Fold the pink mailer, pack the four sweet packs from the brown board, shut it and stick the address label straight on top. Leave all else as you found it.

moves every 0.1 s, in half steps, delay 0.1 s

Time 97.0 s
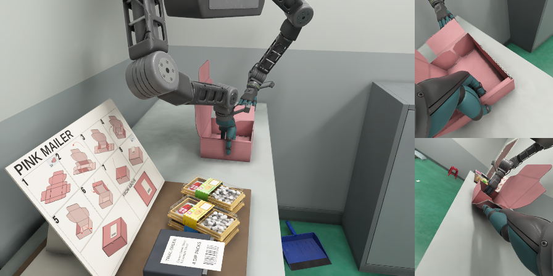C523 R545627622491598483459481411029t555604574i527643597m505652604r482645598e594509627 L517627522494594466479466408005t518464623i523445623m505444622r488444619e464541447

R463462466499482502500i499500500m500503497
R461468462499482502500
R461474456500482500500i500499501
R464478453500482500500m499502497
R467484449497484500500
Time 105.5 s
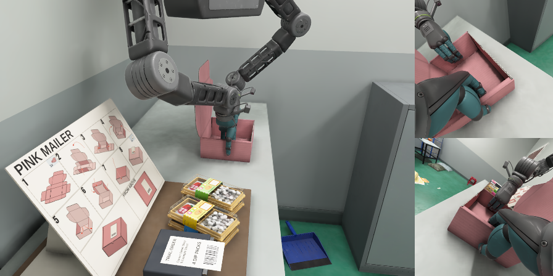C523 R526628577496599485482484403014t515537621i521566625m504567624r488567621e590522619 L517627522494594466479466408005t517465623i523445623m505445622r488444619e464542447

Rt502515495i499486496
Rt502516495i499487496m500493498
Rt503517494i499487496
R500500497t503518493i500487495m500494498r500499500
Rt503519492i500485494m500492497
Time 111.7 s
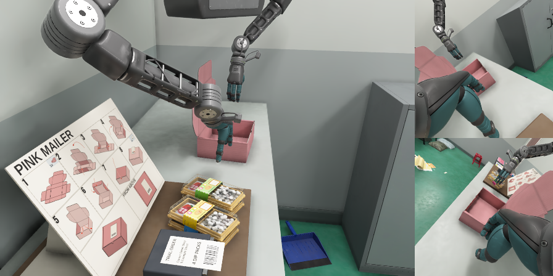C523 R530598598503599515473515405031t515524624i521570625m503569625r487571622e588483645 L510606476503600507465508407094t515509624i521402627m504398626r488397622e427508421

L477508397499518502500
L476506398500518500500
L476506398500518500500
L480506409500514500500
L490504447498508499500
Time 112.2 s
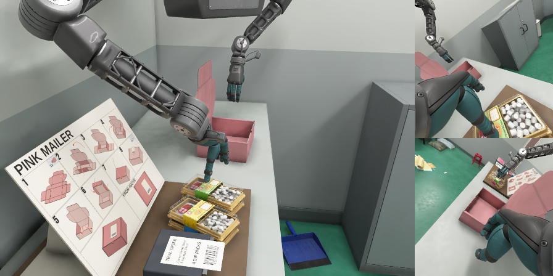C523 R530598598503599515473515405031t515524624i521570625m503569625r487571622e588484645 L504607449504600507451508413094t515509624i521402627m504398626r488397622e420501421

L497502485
hold
hold
L502518504499504502500
L502534507500506500500
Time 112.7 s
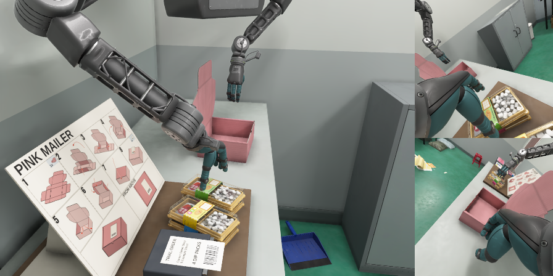C523 R530598598503599515473515405031t515524624i521570625m503569625r487571622e588484645 L503608444504600506449507415094t515509624i521402627m504398626r488397622e420502421

L502540507
L500538503
L500538500
L500536500
L500522500
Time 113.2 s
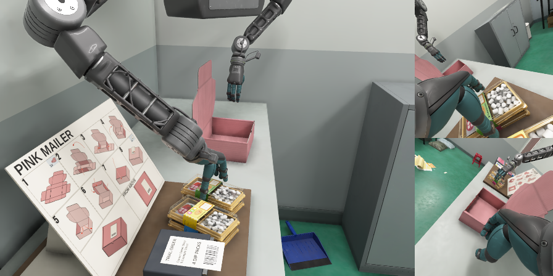C523 R530598598503599515473515405031t515524624i521570625m503569625r487571622e588484645 L503618445505600506447508416094t515509624i521402627m504398626r488397622e423508423

Li500494498
L500500500
Lt500493501i500498499m500505500r500506500
Lt500487500i500507499m500511500r500512500
Lm500511500r500512500
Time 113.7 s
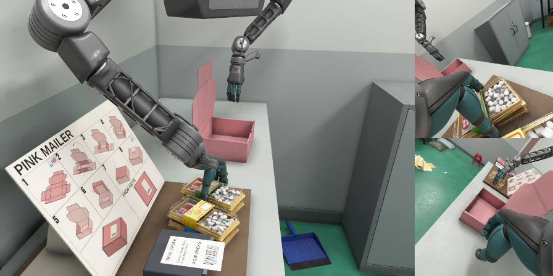C523 R530598598503599515473515405031t515524624i521570625m503569625r487571622e588484645 L503620445505600506447508416085t515502625i521402627m504403626r488403622e424509423

Lt500491500i500506499m500510500r500505500
Lt500496500m500505500r500505500
Lt500496500i500504500m500504500
hold
Li500504500
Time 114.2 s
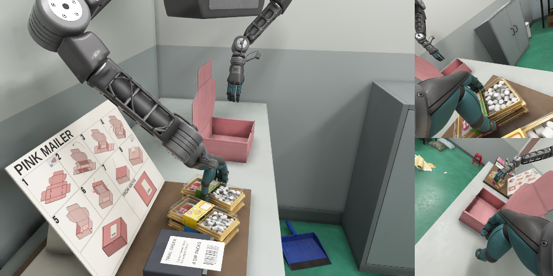C523 R530598598503599515473515405031t515524624i521570625m503569625r487571622e588484645 L503620445505600506447508416069t515495624i521411625m504412626r488411622e424509423

Lt500496500i500501500r500505500
Lt500494500i500502500m500502499
Lr500505500
Lt500494500i500502500m500502500
Lt500494500i500502500m500502500r500504500
Lt500495500
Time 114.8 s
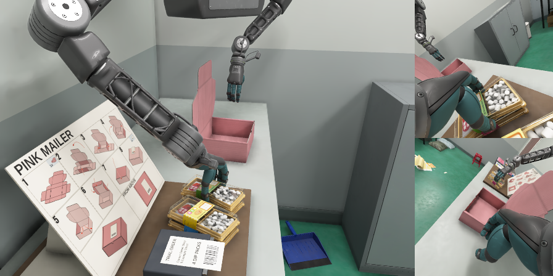C523 R530598598503599515473515405031t515524624i521570625m503569625r487571622e588484645 L503620445505600506447508416066t516493624i521412625m504413625r488415622e424509423

Lt499496500
L500494500t499497500r500503500
L500466500i500501500
L500440506t499498500
L504444535500494500500
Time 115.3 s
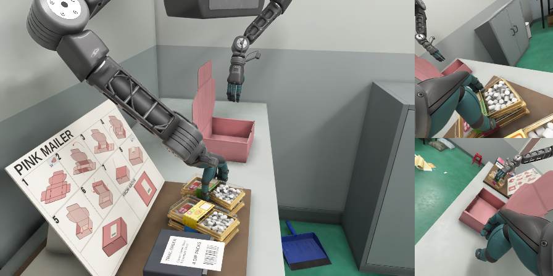C523 R530598598503599515473515405031t515524624i521570625m503569625r487571622e588484645 L503615446505600506447508416065t516493624i521412625m504414625r487416622e421504422

L510464572502486501500
L516480598502482501500
L517488604500482500500
L517490606500482500500
L516488608500480500500
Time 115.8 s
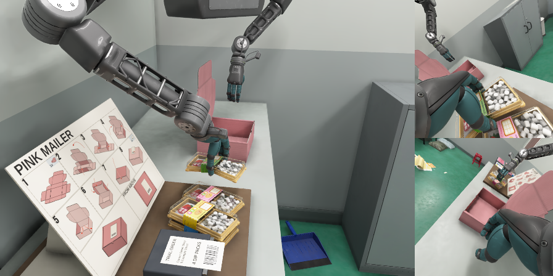C523 R530598598503599515473515405031t515524624i521570625m503569625r487571622e588484645 L506608467503600507458507410066t515494624i521412625m504414625r487416622e425507421

L517488609500480500500
L516488608500482500500e538544511
L516490608502482501500
L516490608503484500500
L516494608
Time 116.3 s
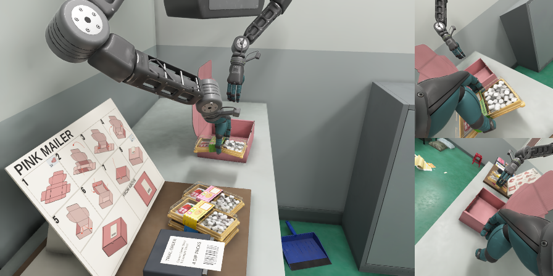C523 R530598598503599515473515405031t515524624i521570625m503569625r487571622e588484645 L510605496502600507474507404066t515494624i521412625m504414625r487416622e436518424

L513500608
L512502610e536562547
L513502608500500500500e534564555
L512510607494500500500e538568564
L508518599490500502500e538564569
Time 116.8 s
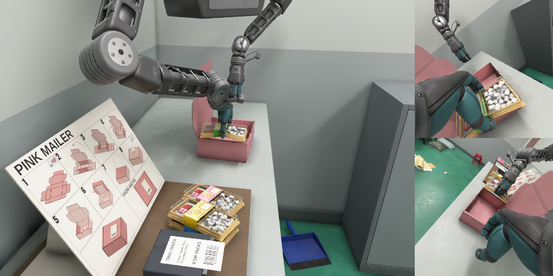C523 R530598598503599515473515405031t515524624i521570625m503569625r487571622e588484645 L514605525502600507477507403066t515494624i521412625m504414625r487416622e447535437

L505512562493500502500
L500504521
hold
L498500499
L502498501500500500500
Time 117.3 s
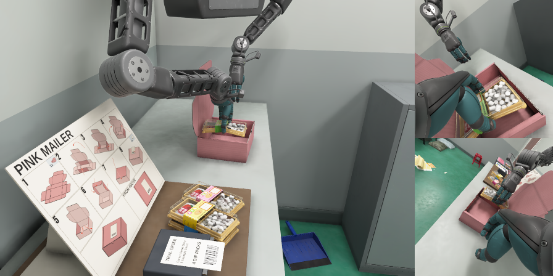C523 R530598598503599515473515405031t515524624i521570625m503569625r487571622e588484645 L515607535501600503477503403066t515494624i521412625m504414625r487416622e450540443

hold
L501506498
L500532500
L500562500
L500586500
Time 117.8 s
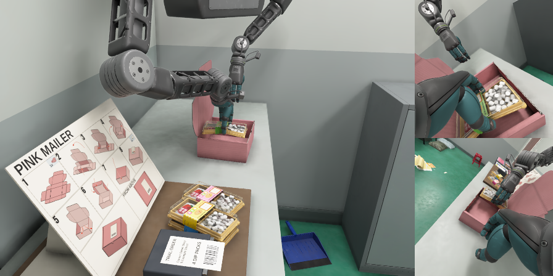C523 R530598598503599515473515405031t515524624i521570625m503569625r487571622e588484645 L515611535501600503476503403066t515494624i521412625m504414625r487416622e451541444

L500594500
L499572502t500498500
L500544500i501500500e504510517
L500520500t499500500i500498500m500498500r500499500
Lt499504500i500495500m500494500r500493500
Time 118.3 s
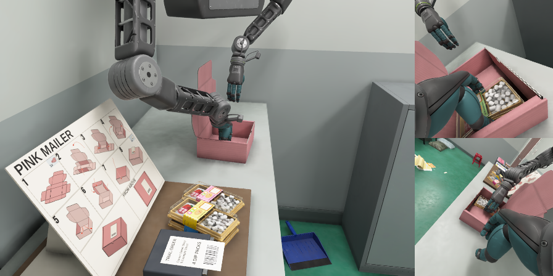C523 R530598598503599515473515405031t515524624i521570625m503569625r487571622e588484645 L515629536501600503477503403066t516494624i521412625m504414625r487416622e453544449

Lt499506500i500494500m500491500r500489500
Lt500506500r500490500
hold
Lt500503500i500499500r500498500
hold
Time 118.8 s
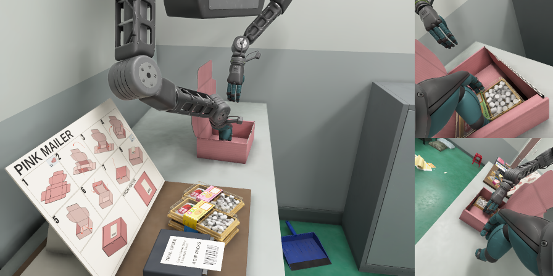C523 R530598598503599515473515405031t515524624i521570625m503569625r487571622e588484645 L515630536501600503477503403081t515502624i521406625m504405625r487404622e453544449

hold
hold
L500458500t500499500
L502414501t500498500
L502394501
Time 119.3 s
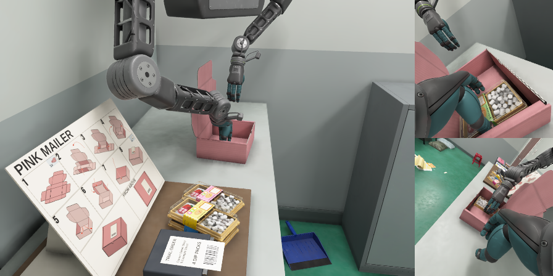C523 R530598598503599515473515405031t515524624i521570625m503569625r487571622e588484645 L515621536501600503477503403082t515502624i521405625m504405625r487404622e452542446

L500402494t500505500i500494500m500494500r500495500e485482474
L495436459t500508500i500493500m500492500r500493500e477470459
L491472418503500500500i500494500e468452442
R500500497 L492490396504500498500e465440433
L490492394506500500500e464436441
